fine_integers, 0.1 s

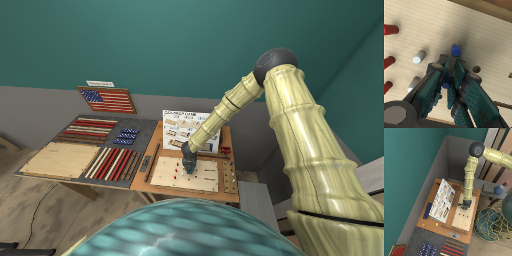R 508 89 895, -1 0 -100, 5 -100 0, 10. Base. Camera 129 12 1685, 69 11 -72, 16 -99 0
50792,8854,89460,-31369,-858,86,1049,0,0,0

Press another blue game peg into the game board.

50807,8841,88544,-31370,-859,53,0,19,0,-1
